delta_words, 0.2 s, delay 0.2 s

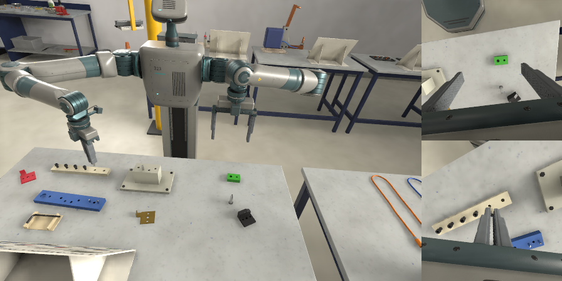R -451 647 707, 0 100 0, 81 0 -59, 7. L 111 514 732, 0 100 0, 100 0 -5, 128. Base. Camera 724, 4 59 81, 100 -6 0

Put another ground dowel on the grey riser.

R right 82 up 58 near 17 cw 11 close 7 L right 1 B500500500
